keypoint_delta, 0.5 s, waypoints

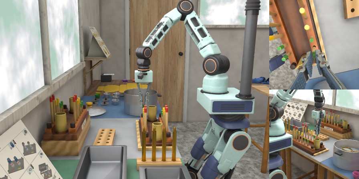R 49 393 1454, 0 100 0, -100 0 -3, 10. Base. Camera 541, 0 21 98, 100 0 0

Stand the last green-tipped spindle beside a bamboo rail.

R499536499490501500511501500
